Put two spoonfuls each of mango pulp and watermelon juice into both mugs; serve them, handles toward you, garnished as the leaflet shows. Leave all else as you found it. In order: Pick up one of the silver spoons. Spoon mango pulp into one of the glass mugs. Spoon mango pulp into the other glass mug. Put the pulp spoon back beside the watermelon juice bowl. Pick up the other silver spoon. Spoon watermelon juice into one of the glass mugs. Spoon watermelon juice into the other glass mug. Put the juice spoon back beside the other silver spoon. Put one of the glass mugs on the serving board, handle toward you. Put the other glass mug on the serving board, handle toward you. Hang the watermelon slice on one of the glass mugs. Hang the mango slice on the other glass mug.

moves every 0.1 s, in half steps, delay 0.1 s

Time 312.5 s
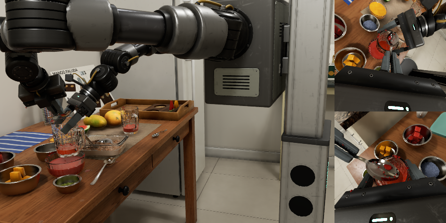C513 R411564485437564456442500582081e493498560 L417547473509575566597478512006e450487378

L501484504473488467500
L501484506473488467500
L501484506473488467500
L500482508473486467500
L498484508472488469500
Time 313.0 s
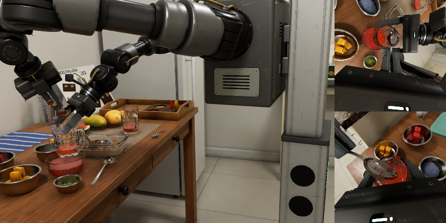C513 R411564485437564456442500582081e493498560 L417543474526583550585456530006e442478393

L498486508474488471500
L498488508477490474500e486466577
L499492504486494482500
hold
hold
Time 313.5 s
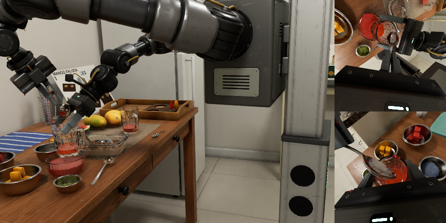C513 R411564485437564456442500582081e493498560 L416540476541583537569445547006e438470411

hold
L502500500
hold
hold
hold
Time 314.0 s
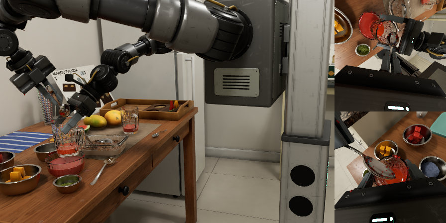C513 R411564485437564456442500582081e493498560 L416540476542583536569445547006e438470412

hold
hold
hold
hold
R527498500
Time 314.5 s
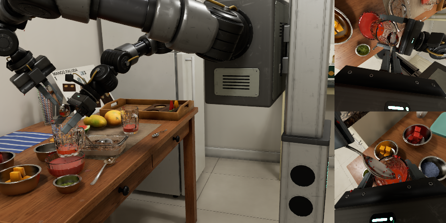C513 R411564485437564456442500582081e493498560 L416540476542583536569445547006e438470412

R555498501
R582496501
R592496501 L502500500501502504500
R586498500e508482535 L500518500508510518500
R570498500 L499540498515518532500
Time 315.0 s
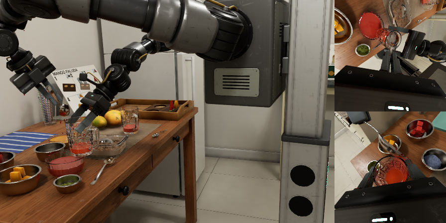C513 R424564485437564456443500582081e494496568 L416540476541583536570445546006e438470412

R540498497 L495558495522526546500
R517500498 L493566494527530553500
L493570496528534558500
L490574500528534558500
L489586502525530553500
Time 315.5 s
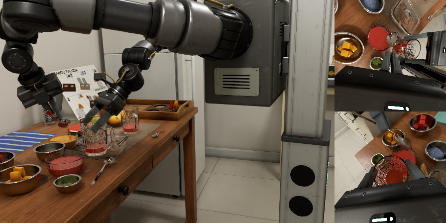C513 R433564485437564456442500582081e495494571 L414554475518588545593471520006e441479396

L489598502520524546500
L491598504514516530500
L492590506
L496572509e489530520
L498556508498500501500
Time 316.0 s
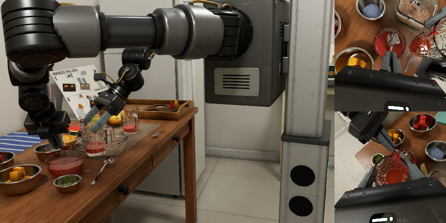C513 R433564485437564456442500582081e495494571 L412576476500583555600500501006e443493389

L501540506
L503530507496500499500
L501524506
L501520506
L501512504
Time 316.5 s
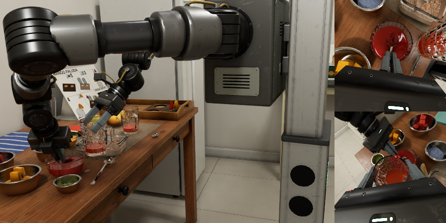C513 R433564485437564456442500582081e495494571 L412587478500585553600500500006e440497394

L501504502500500502500
hold
L502496499508500500500
L503476497548500499500
L502448490582500499500
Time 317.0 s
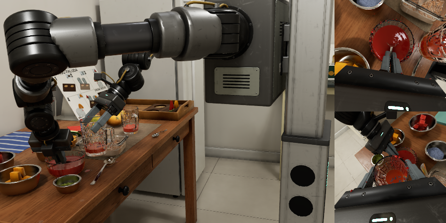C513 R433564485437564456442500582081e495494571 L412588479500584554600500500006e440498394

L500416482567498501500
L502394484530498503500
L509388498501500502500
L515398499492502500500
L516410493
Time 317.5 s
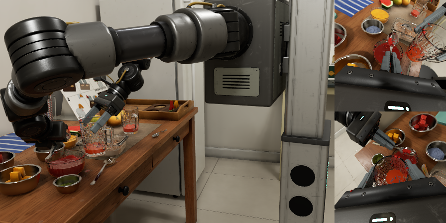C513 R433564484437564456442500582081e495494571 L412569476499558581600501501006e451501375

L512424484496500499500
L512442482
L511454486
L508472494
hold
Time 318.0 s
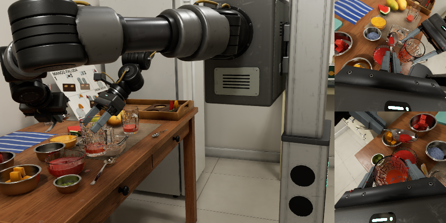C513 R433564485437564456442500582081e495494571 L415552473499561579600500501006e456495369

hold
hold
hold
hold
hold
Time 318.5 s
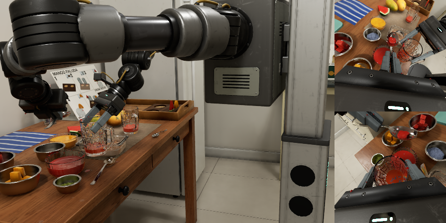C513 R433564485437564456442500582081e495494571 L416551473499561579600500501006e456494369

hold
L502500500
hold
hold
hold
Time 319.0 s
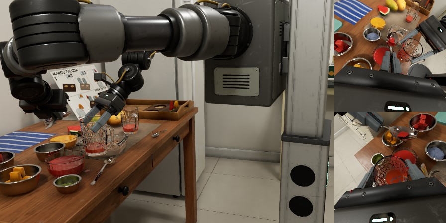C513 R433564485437564456442500582081e495494571 L416551473499561579600500501006e456494369

hold
hold
hold
R484496500
R465496500
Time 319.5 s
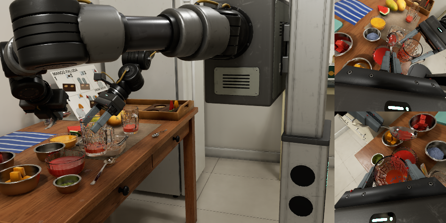C513 R433564485437564456442500582081e495494571 L416551473499561579600500501006e456494369

R445496499
R434498499
R430496502
R432496501 L502498500499500498500
R444496501 L502492500491496488500e489482510
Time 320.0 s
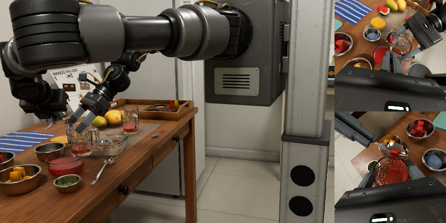C513 R421564485438564456442500582081e494496566 L416551473499561579600500501006e456494369

R459496501 L504486501483492477500e482470525
R479496503 L503482503476488472500
R493496503 L507482506472488469500
L505482505473488467500
L503482505473488467500
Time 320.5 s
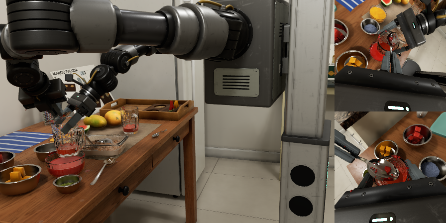C513 R410564485437564456442500582081e493498560 L416548473506571570598483509006e452488375

L503482505473488467500
L503482505473488467500
L501482506473488467500
L501482506473488467500
L500484508473488467500
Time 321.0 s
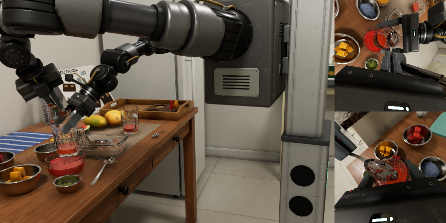C513 R410564485437564456442500582081e493498560 L417544474522581554588459526006e444480389

L498484508472486469500
L498486508474488471500
L498488508477490474500
L499492504488494483500
L500496502
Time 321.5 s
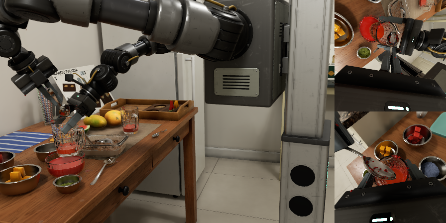C513 R411564485437564456442500582081e493498560 L416540476537584540573447543006e438473408

hold
hold
hold
hold
hold
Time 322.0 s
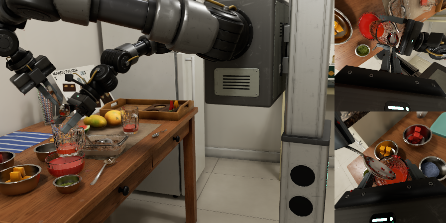C513 R411564484437564456442500582081e493498560 L416540476541583538569445547006e438472410

hold
hold
hold
hold
R529498501
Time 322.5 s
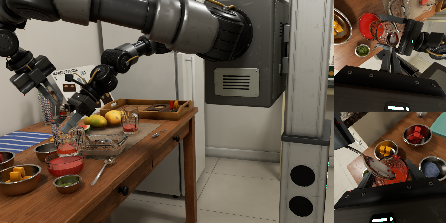C513 R411564485437564456442500582081e493498560 L416540476541583538569445547006e438472410

R555498501
R582498501
R592498501 L504500501499502504500
R586498500 L502518499506510518500
R568498499e507486524 L499540498515520532500
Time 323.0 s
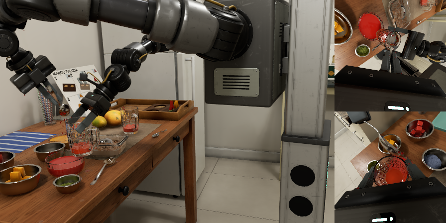C513 R422564485437564456443500582081e494496568 L416540476541583538569445547006e438472410

R539498499 L495560495522528546500e514530429
L493568494525532553500
L493570496528532558500
L492574498528532558500
L489584502525530553500
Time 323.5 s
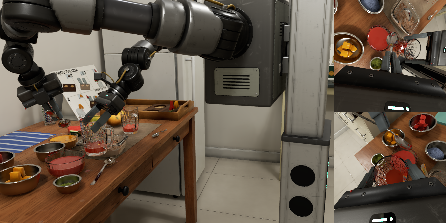C513 R433564485437564456442500582081e495494571 L415552475521588543591467524006e441480395

R502498500 L487598501520526546500
L491600504514516528500
L492592506505506514500
L496572507
L500556508498500501500
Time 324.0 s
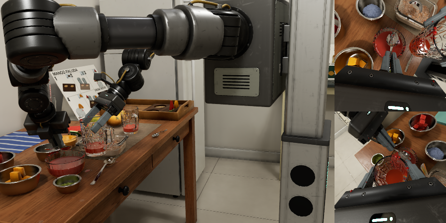C513 R433564485437564456442500582081e495494571 L412576476500583556600499501006e443494388

L501540506e488512518
L501530506498500500500e490508518
L501522506
L501520506498500500500
L501512504
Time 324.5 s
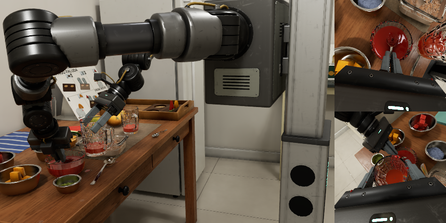C513 R433564485437564456442500582081e495494571 L412587478500584554600500501006e441498393

hold
hold
L502496499508500500500
L503478497548500499500
L502450490582500501500
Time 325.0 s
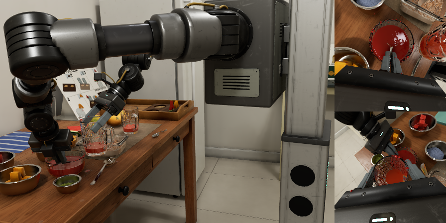C513 R433564485437564456442500582081e495494571 L412588478500584555600500501006e441499393

L500416482567500501500
L501392486530500503500
L507386497501500502500
L515398499492500500500e519450474
L516410493e518456477
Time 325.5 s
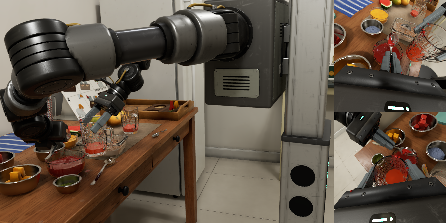C513 R433564484437564456442500582081e495494571 L412569476499558582600500501006e451502375

L514424485496500499500
L510440482
L511454488
L507472496
L504488499
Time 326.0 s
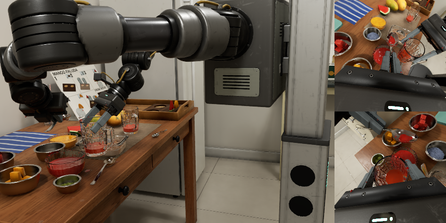C513 R433564485437564456442500582081e495494571 L415552473499560580600500501006e456494369

hold
hold
hold
hold
hold
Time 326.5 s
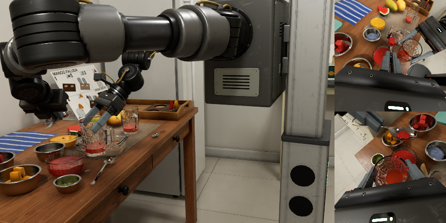C513 R433564485437564456442500582081e495494571 L416551473499560580600500501006e456494369

hold
hold
hold
hold
hold
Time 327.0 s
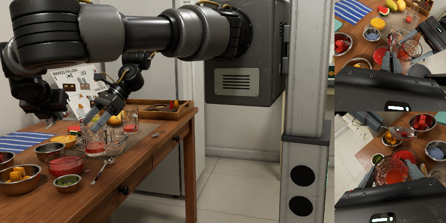C513 R433564485437564456442500582081e495494571 L416551473499560580600500501006e456494369

hold
hold
hold
hold
R484496500
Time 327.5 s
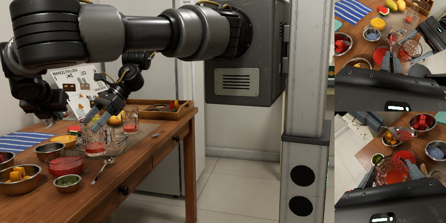C513 R433564485437564456442500582081e495494571 L416551473499560580600500501006e456494369

R465496500
R445496499
R434498499
R430496502
R432496503 L502498500499500498500
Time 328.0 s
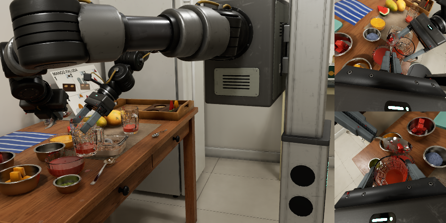C513 R423564485438564456442500582081e494495568 L416551473499560580600500501006e456494369

R444496501 L502492500492496490500
R459496501 L504486501482492479500
R479496501 L505484503476488470500
R493496503 L505482503473488467500
L505482505473488467500
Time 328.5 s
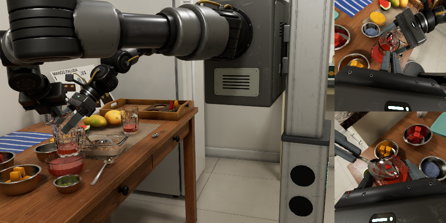C513 R410564485437564456442500582081e493498560 L416549473504568574599488506006e453491372

L503480505473488467500
L503482505473488467500
L501482504473488467500e469458561
L501484506472488469500
L500482508472488469500
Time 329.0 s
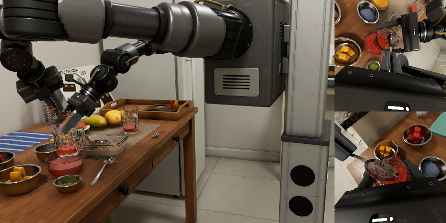C513 R410564485437564456442500582081e493498560 L417545474518579558590463522006e446482385

L500482508473488467500
L499484506473488467500
L498486508474488469500
L498488508479490475500e485468573
L501492506487494485500
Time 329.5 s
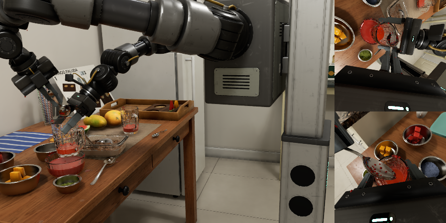C513 R410564485437564456442500582081e493498560 L416541475536583542574447541006e439474404

hold
hold
hold
L500500498500500500500
hold
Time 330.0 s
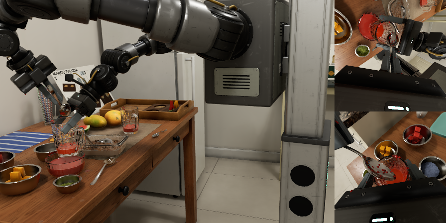C513 R411564485437564456442500582081e493498560 L416540476540583538569445546006e438471410

hold
hold
hold
hold
hold
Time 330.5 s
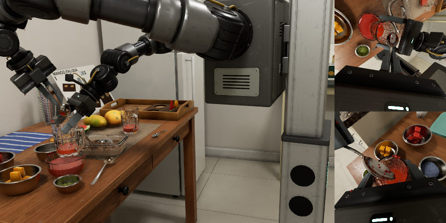C513 R411564485437564456442500582081e493498560 L416540476540583538569445547006e438471410

hold
R506496501
R529498501
R555498501
R580498500
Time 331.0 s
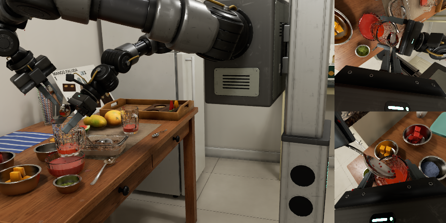C513 R411564485437564456442500582081e493497562 L416540476540583538569445546006e438471410

R592496501 L502502500501502502500
R586498500 L500518500507510516500
R568498499 L499540498515518532500
R539500499 L495558495522526548500
L493566494526530555500
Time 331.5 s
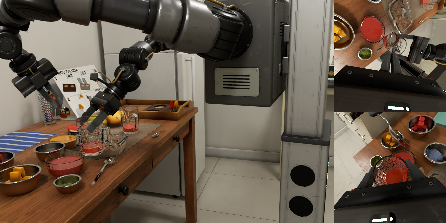C513 R431563485437564456443500582081e495495571 L416544476534585539577451540006e439473405

L493570496528534558500
L492574498528534558500
L489586502525530553500
L489598504521524544500
L491598504514516528500e502554490
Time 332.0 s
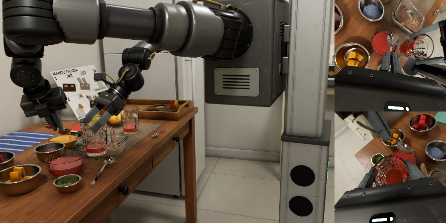C513 R433564485437564456442500582081e495495572 L414562475506585552599488508006e443486389

Re500492498 L492592506e492540508
L496574507501502504500e488530518
L500554508498500501500e491528521
L501540506e490520516
L501530506e491514514
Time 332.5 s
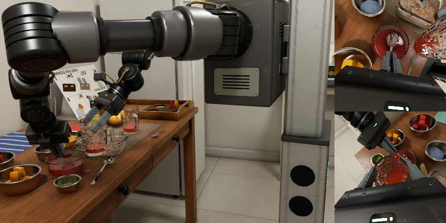C513 R433564485437564456442500582081e495494572 L412582477500583556600500500006e442496390

L501524506498500500500e492512515
L501520506
hold
L501504502
hold
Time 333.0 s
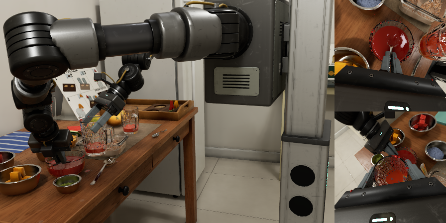C513 R433564485437564456442500582081e495494572 L412588479500583555600499500006e440499393

L502496499506500499500
L503478497546500498500
L502450490582498501500
L500416482569498502500
L502392484530500503500
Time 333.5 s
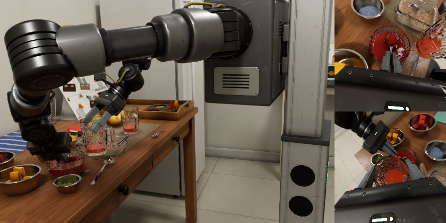C513 R433564485437564456442500582081e495494572 L412585479501567575600499501006e446505383

L507388497501500502500
L513400499492500500500
L516410493
L514422485496502499500
L512438482
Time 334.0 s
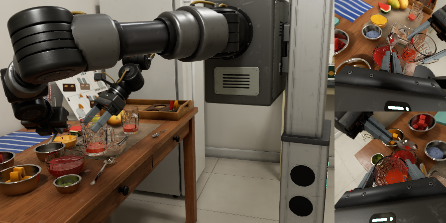C513 R433564485437564456442500582081e495494572 L414560476499559581600500501006e453498372

L511454488
R501496502 L507474496
L504488499
Le500492498
hold
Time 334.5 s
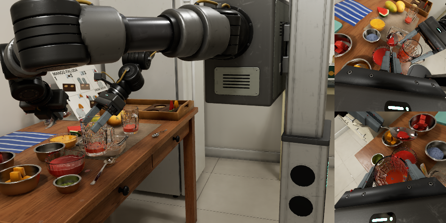C513 R433564485437564456442500582081e495494572 L416550473500559581600500501006e456495369

hold
hold
hold
hold
hold
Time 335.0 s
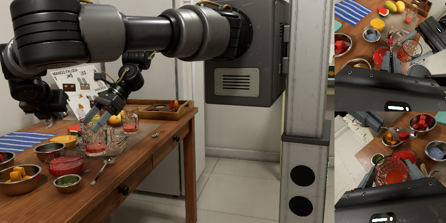C513 R433564485437564456442500582081e495494572 L416550473500559581600500501006e456494369

hold
hold
hold
hold
hold
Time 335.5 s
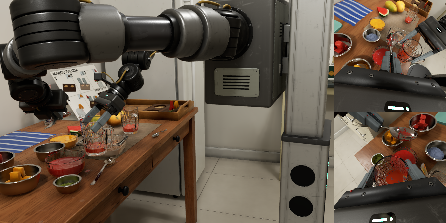C513 R433564485437564456442500582081e495494572 L416550473500559581600500501006e456494369

hold
hold
hold
hold
hold
